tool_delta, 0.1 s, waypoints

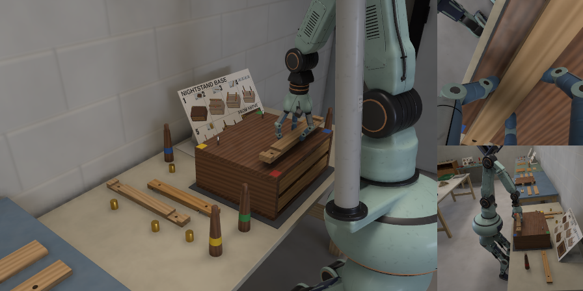R 243 547 1105, 0 100 1, -78 0 62, 66, tips 0 -24 147, 43 25 146, -42 26 146. Base. Camera 752, -1 47 88, 100 1 0

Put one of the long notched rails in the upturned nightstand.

R500500518500500500486t500523489i491483497m510482497 B500500500
